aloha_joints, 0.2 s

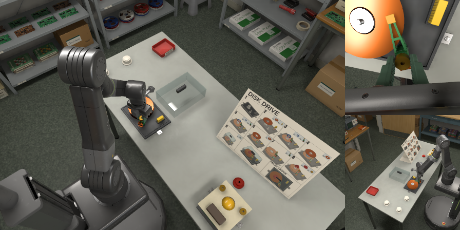R joints -43 28 114 0 37 24, 351 187 74, 0 0 -100, 32 -95 0, 25. Torso joints 492. Base. Camera 81 -389 1100, 33 41 -85, 78 -62 1
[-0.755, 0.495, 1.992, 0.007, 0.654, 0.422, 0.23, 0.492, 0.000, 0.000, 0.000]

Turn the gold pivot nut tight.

[-0.753, 0.496, 1.993, 0.007, 0.651, 0.884, 0.11, 0.492, 0.000, 0.000, 0.000]
